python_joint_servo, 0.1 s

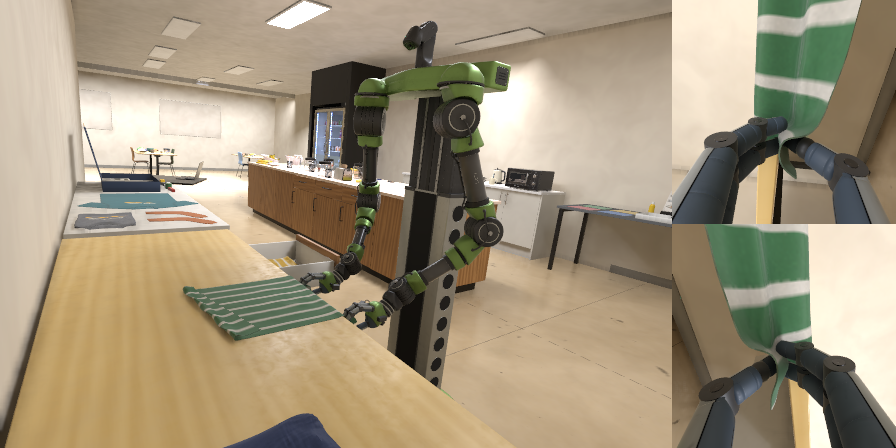R joints -40 -27 81 -74 -32 100, 396 -146 770, 100 -1 3, -3 0 100, 0, tips 0 -7 144, 12 1 145, -12 1 145. L joints -32 -28 81 -79 -25 99, 396 163 768, 100 0 4, 4 0 -100, 0, tips 0 5 142, 12 -5 144, -12 -5 144. Torso joints 675. Base. Camera 1043 1039 1309, -54 -82 -21, -84 54 7
right.servo_j([-0.703, -0.468, 1.407, -1.299, -0.562, 1.741])
right.gripper.move(0.000)
right.move_thumb(0.000, -0.007, 0.144)
right.move_index(0.012, 0.001, 0.145)
right.move_middle(-0.012, 0.001, 0.145)
left.servo_j([-0.560, -0.489, 1.409, -1.374, -0.437, 1.721])
left.gripper.move(0.000)
left.move_thumb(0.000, 0.005, 0.142)
left.move_index(0.012, -0.005, 0.144)
left.move_middle(-0.012, -0.005, 0.144)
torso.move(0.675)
base.move(0.000, 0.000, 0.000)

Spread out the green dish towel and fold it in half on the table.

right.servo_j([-0.699, -0.484, 1.451, -1.209, -0.567, 1.645])
right.move_thumb(0.000, 0.016, 0.129)
right.move_index(0.012, -0.017, 0.134)
right.move_middle(-0.012, -0.018, 0.134)
left.servo_j([-0.552, -0.507, 1.454, -1.252, -0.438, 1.592])
left.move_thumb(0.000, -0.014, 0.130)
left.move_index(0.012, 0.011, 0.136)
left.move_middle(-0.012, 0.011, 0.136)
